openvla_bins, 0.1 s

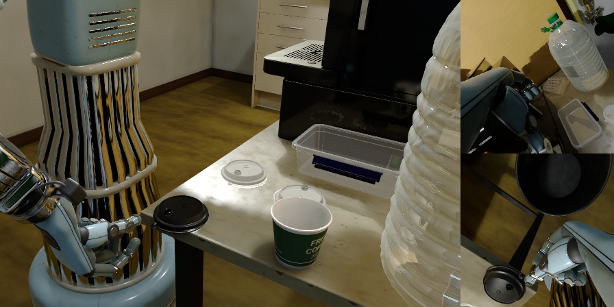R -152 123 658, 60 -26 76, -6 93 36, 3, tips 18 70 129, 16 109 127, 7 69 82, -10 63 72, -21 61 63. L 82 -416 786, -4 90 43, -85 -26 46, 108, tips 16 -23 126, 25 -155 127, 6 -155 127, -11 -156 122, -28 -156 103. Camera 410, 4 -90 -43

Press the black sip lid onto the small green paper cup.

128 129 129 132 135 129 7 128 128 128 128 128 128 128 128 128 128 128 128 128 128 128 128 128 128 128 128 128 255 128 128 128 128 128 128 128 128 128 128 128 128 128 128 128
